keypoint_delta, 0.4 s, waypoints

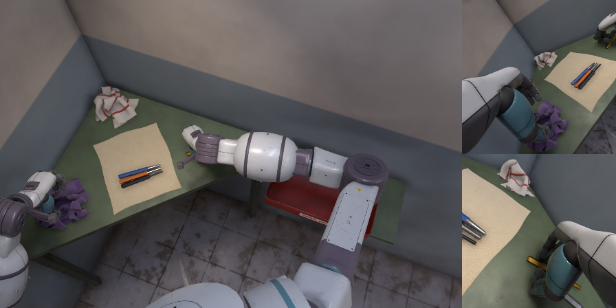R -132 1281 619, 0 100 0, -40 0 92, 13, tips 24 35 133, 26 82 135, 9 54 93. L -510 1101 376, 0 100 0, 5 0 -100, 60, tips 21 -18 153, 30 -98 155, 6 -99 154. Base. Camera 1286, 0 90 43, 100 0 0

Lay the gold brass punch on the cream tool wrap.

R536506515503501497499501506t500500500i500499500m500500500 L500500500t500499500m500500500 B500500500
